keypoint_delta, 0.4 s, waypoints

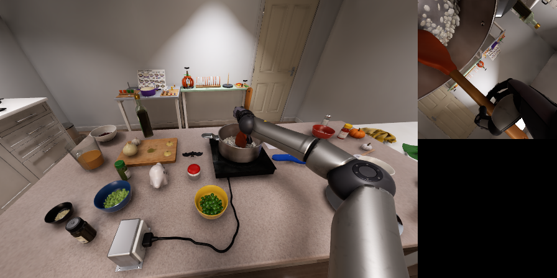R 179 285 616, 65 18 74, -75 1 66, 7, tips 15 25 91, 15 52 91, 5 38 53, -8 37 47. Base. Head -6 35. Camera 1465, 0 58 81, 100 0 0

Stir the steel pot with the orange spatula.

R508500475494501504505500494t503523486i505477482m500500500r500500500 B500500500
